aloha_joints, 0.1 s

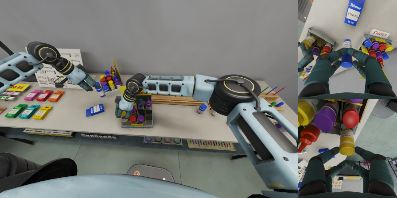R joints 89 -4 -100 79 -72 55 56, 372 204 135, -17 45 -87, -94 -35 1, 31, tips 19 -24 131, 19 23 131, -19 7 126, -19 -6 126. L joints 81 86 -74 109 -82 77 72, 466 370 220, 27 -23 -94, 65 76 0, 0, tips 18 7 130, 19 -6 131, -19 -23 131, -19 21 131. Torso joints 662. Base. Camera 128 14 596, 62 9 -78, 15 -99 0
[1.412, 1.507, -1.288, 1.904, -1.434, 1.351, 1.249, 0.00, 0.018, 0.007, 0.130, 0.019, -0.006, 0.131, -0.019, -0.023, 0.131, -0.019, 0.021, 0.131, 1.559, -0.063, -1.752, 1.382, -1.265, 0.952, 0.977, 0.27, 0.019, -0.024, 0.131, 0.019, 0.023, 0.131, -0.019, 0.007, 0.126, -0.019, -0.006, 0.126, 0.662, 0.000, 0.000, 0.000]

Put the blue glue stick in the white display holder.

[1.412, 1.507, -1.287, 1.905, -1.433, 1.351, 1.249, 0.00, 0.018, 0.005, 0.130, 0.019, -0.003, 0.129, -0.019, -0.018, 0.129, -0.019, 0.016, 0.129, 1.487, -0.080, -1.806, 1.344, -1.304, 0.894, 0.948, 0.14, 0.019, -0.011, 0.127, 0.019, 0.001, 0.123, -0.019, 0.003, 0.124, -0.019, -0.002, 0.124, 0.662, 0.000, 0.000, 0.000]
